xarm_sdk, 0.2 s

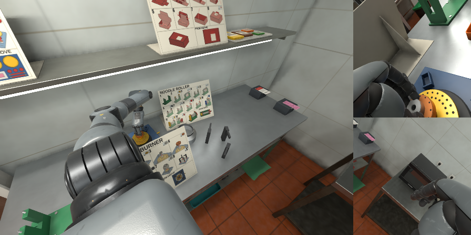R 511 -328 586, 0 0 -100, 100 0 0, 96, tips 17 -13 122, 29 106 123, 6 107 125, -18 107 121. L 233 670 117, 0 0 -100, 45 89 0, 19, tips 18 -29 123, 25 -64 124, 6 -64 124, -13 -40 58. Base. Head 54 43. Camera 99 69 768, 43 60 -68, 81 -58 0
right.set_servo_cartesian([511.0, -328.3, 586.2, 180.0, 0.1, 90.1])
right.set_gripper_position(850)
right.move_thumb(16.8, -12.7, 121.9)
right.move_index(29.1, 106.0, 123.5)
right.move_middle(5.6, 107.0, 124.6)
right.move_ring(-18.0, 106.8, 121.1)
left.set_servo_cartesian([233.2, 670.4, 117.3, -179.9, 0.2, 153.1])
left.set_gripper_position(164)
left.move_thumb(17.9, -28.8, 123.0)
left.move_index(25.1, -64.0, 124.3)
left.move_middle(5.6, -63.7, 124.5)
left.move_ring(-13.3, -40.3, 58.2)
base.move(0.0, 0.0, 0.0)
head.move(54.5, 42.9)

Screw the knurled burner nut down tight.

right.set_servo_cartesian([510.5, -329.9, 585.9, 180.0, 0.0, 90.1])
left.set_servo_cartesian([234.0, 670.1, 119.1, -179.9, -0.3, 141.1])
left.set_gripper_position(36)
left.move_thumb(19.9, -59.0, 110.9)
left.move_index(24.1, -48.0, 118.2)
left.move_middle(5.6, -46.1, 116.4)
left.move_ring(-13.3, -41.1, 56.9)
